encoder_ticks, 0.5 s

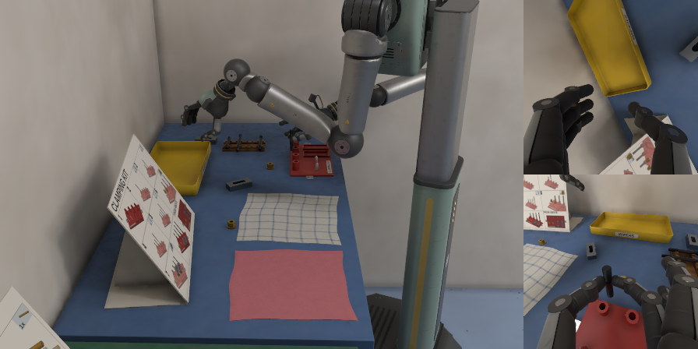R joints -26 29 -39 123 4 -21 93, 362 1 961, 68 59 -43, 67 -74 3, 5, tips 0 -16 144, 23 78 145, 0 7 145, -23 78 145. L joints 2 -2 6 122 -4 -86 -12, 567 266 1054, 60 3 -80, -79 18 -58, 50, tips 0 34 145, 23 -33 147, 0 -33 147, -23 -33 147. Torso joints 903. Base. Camera -332 1691 1699, 39 -81 -43, -90 -43 -2
1749,2381,1609,3448,2091,1813,3105,5,0,-16,144,23,78,145,0,7,145,-23,78,145,2065,2028,2113,3433,2004,1066,1908,50,0,34,145,23,-33,147,0,-33,147,-23,-33,147,903,0,0,2048

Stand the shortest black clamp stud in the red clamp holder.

1752,2391,1606,3407,2065,1867,3122,0,0,-9,141,23,77,145,0,-5,139,-23,77,145,2065,2029,2112,3433,2004,1066,1908,50,0,35,145,23,-33,147,0,-33,147,-23,-33,147,903,0,0,2048
